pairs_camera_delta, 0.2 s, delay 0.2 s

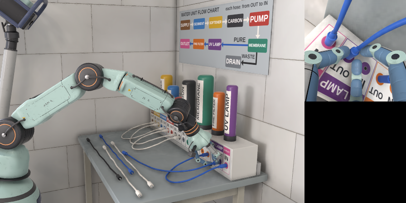R 240 229 1211, 56 77 29, -45 -1 89, 17, tips 0 -18 146, 16 7 146, -11 9 144. Base. Camera 523, 0 -98 -20

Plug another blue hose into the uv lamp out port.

position x=-1 y=+3 z=-1 rotation rx=+0.3 ry=-2.0 rz=-2.8 grip=+9 thumb thumb_x=+0 thumb_y=-3 thumb_z=+1 index index_x=+2 index_y=+3 index_z=+0 middle middle_x=-7 middle_y=+1 middle_z=+2 | base forward=+0 left=+0 turn_left=+0.0
